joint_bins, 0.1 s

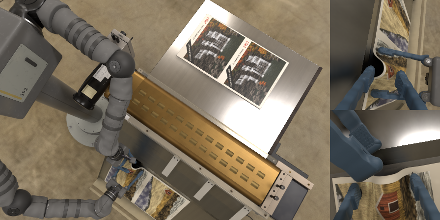R joints 37 39 -61 63 -69 63 -117, 552 -160 710, 13 86 -49, 99 -15 0, 94. L joints 89 -5 -123 83 -133 53 87, 542 -150 788, 39 -23 -89, -15 -97 19, 40. Camera 671 -13 1889, -9 17 -98, 89 45 0

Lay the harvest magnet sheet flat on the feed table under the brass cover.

128 128 128 128 128 128 128 187 124 126 127 122 129 126 126 82
